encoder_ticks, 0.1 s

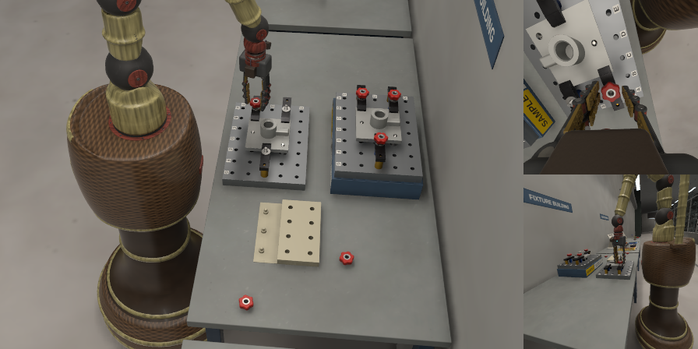R joints -34 3 41 114 0 22 143, 355 222 114, 0 0 -100, -95 32 0, 47. Torso joints 272. Base. Camera 494 -1280 1427, -5 67 -74, 100 8 0
1658,2077,2517,3345,2047,2301,3673,47,272,0,0,2048

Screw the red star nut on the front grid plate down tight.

1658,2077,2517,3345,2044,2302,3346,47,272,0,0,2048
